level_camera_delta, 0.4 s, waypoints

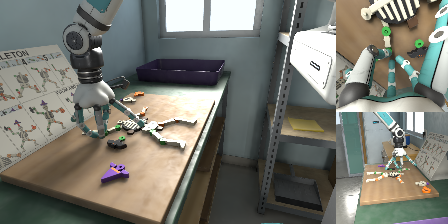R -204 280 528, 0 100 1, -22 1 -98, 18, tips 0 -15 143, 112 -36 129, 11 15 147, -10 15 147, -111 -36 131. Base. Camera 325, -1 39 92, 100 4 0

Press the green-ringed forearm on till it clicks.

R500501498499500500505t500491506i500500500m500500500r500500500l498499497 B500500500
